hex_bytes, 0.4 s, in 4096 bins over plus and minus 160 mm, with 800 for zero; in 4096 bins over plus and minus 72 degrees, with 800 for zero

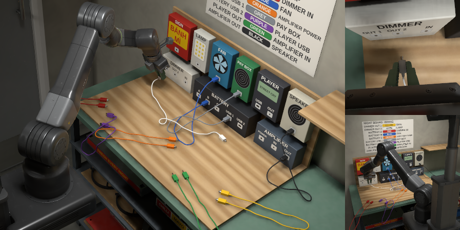R 47 1269 1841, 29 92 25, 64 0 -77, 15. Base. Camera 1357, 5 63 78, 100 -7 0

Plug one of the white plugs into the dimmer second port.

8FD7B09627FB80E7FBFFF800800800
